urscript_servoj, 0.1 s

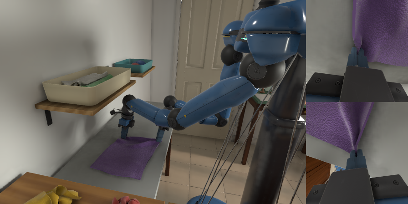R joints -17 -5 121 12 -99 -2, 424 -64 28, 21 28 -94, 40 -90 -18, 4. L joints -28 40 56 -5 -88 -160, 631 -61 22, 17 1 -99, 14 99 3, 4. Torso joints 632. Base. Camera 277 789 577, 20 -92 -35, -98 -22 2
servoj([-0.2944, -0.0787, 2.1053, 0.2100, -1.7330, -0.0317]) # right
rq_move(245) # right
servoj([-0.4971, 0.7043, 0.9810, -0.0877, -1.5373, -2.7921]) # left
rq_move(244) # left
set_torso([0.632])
set_base([0.000, 0.000, 0.0000])

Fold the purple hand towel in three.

servoj([-0.3030, -0.1114, 2.1399, 0.1732, -1.7021, -0.0869]) # right
rq_move(255) # right
servoj([-0.4913, 0.6373, 1.1177, -0.0914, -1.5671, -2.7162]) # left
rq_move(255) # left
set_base([0.000, 0.000, -0.0004])
